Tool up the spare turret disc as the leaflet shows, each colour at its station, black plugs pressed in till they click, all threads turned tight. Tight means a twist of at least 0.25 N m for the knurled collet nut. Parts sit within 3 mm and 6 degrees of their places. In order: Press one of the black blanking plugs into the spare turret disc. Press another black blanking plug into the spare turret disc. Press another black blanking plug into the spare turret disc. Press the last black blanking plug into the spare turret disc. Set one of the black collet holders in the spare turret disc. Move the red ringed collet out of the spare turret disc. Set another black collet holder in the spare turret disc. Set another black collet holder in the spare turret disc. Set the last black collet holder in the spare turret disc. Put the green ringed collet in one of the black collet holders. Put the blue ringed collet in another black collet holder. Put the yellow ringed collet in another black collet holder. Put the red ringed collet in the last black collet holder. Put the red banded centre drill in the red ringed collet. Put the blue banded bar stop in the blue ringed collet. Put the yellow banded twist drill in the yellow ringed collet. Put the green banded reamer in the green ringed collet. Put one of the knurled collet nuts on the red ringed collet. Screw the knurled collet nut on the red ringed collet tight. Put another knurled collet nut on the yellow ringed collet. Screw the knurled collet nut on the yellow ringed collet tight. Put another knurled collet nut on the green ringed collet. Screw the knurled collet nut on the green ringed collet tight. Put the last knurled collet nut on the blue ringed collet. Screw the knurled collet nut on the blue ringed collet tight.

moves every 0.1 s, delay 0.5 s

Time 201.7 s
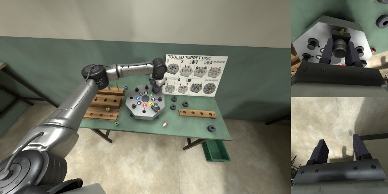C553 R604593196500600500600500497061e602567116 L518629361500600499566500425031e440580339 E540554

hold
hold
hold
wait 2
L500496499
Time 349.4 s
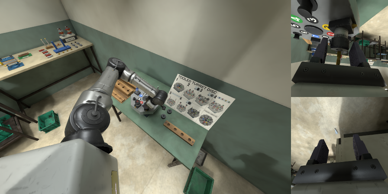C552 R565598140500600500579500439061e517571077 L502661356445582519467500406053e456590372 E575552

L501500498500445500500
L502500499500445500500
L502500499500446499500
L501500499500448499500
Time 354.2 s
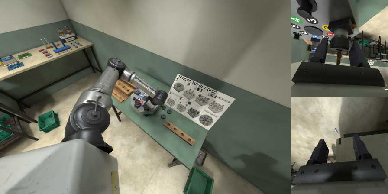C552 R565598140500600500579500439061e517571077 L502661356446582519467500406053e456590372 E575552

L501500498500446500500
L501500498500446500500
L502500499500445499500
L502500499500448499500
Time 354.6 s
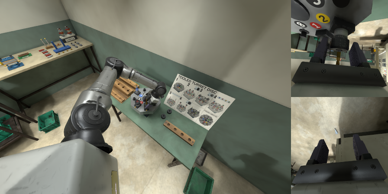C552 R565598140500600500579500439061e517571077 L502661355450582473548500412053e451588372 E575552

L501500500500452500500
L501500500500462500500
L501500500500472500460
L501499499500483499460
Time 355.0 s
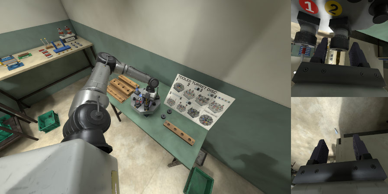C552 R565598140500600500579500439061e517571077 L503661354486582444597500476053e441579371 E575552

L500500500500492499460
L500500500
L500500500500500500460
L500500500500500500490
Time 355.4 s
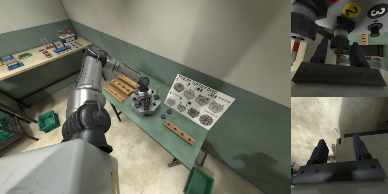C552 R565598140500600500579500439061e517571077 L503661354519582446594500534053e433571370 E575552

L500500500500500500490
L500500500500500500490
hold
hold
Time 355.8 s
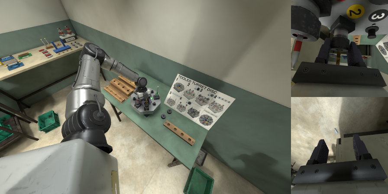C552 R565598140500600500579500439061e517571077 L503661354524582448591500541041e431569369 E575552

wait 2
L499500500500509500500
L499500499500519500500
L499500499500530500500
L499500499500538500500
L498500499500546500500
L498500500499552500500
L498500500499555500500e529523503
L498500501499556499500
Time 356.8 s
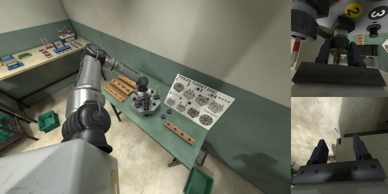C552 R565598140500600500579500439061e517571077 L503661354513582444597500523041e435573370 E575552

L499500501499556499500
L499500501499556500500
L500500501499556500500
L500500502499555500500
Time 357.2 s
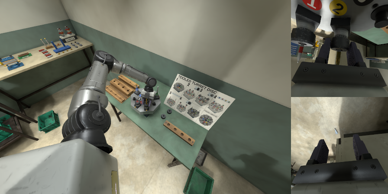C552 R565598140500600500579500439061e517571077 L502661355473582449588501453041e445584372 E575552

L500500502499555500500
L501500502499556500500
L502500501499556500500
L502500501499555501500
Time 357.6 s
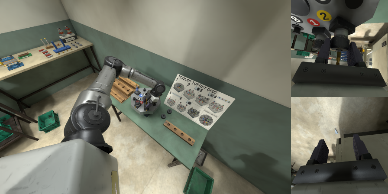C552 R565598140500600500579500439061e517571077 L501661355444582487524501403041e454590372 E575552

L502500501499555501500
L502500500499554501500
L502500500499553501500
L502500499500550501500
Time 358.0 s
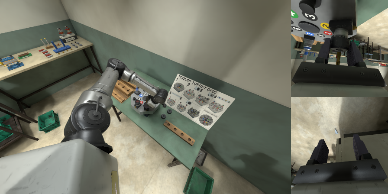C552 R565598140500600500579500439061e517571077 L502661356453582533444501417041e454591372 E575552

L502500499500540501500
L501500499500529501512
L501500499500517501500
hold
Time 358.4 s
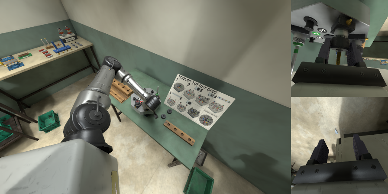C552 R565598140500600500579500439061e517571077 L503661357492582557401501484041e445585372 E575552

L500500499500494501500
L499500500500482501500
L499500501500469501500
L499501501499459501500
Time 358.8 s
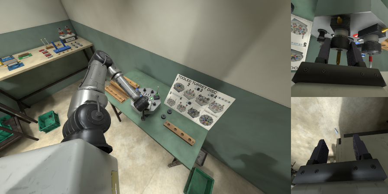C552 R565598140500600500579500439061e517571077 L503661357523581553408501538041e437578371 E575552

L499500500500451500500e530519502
L498500499500447500500
L498499499500445500500
L498500499500445501500
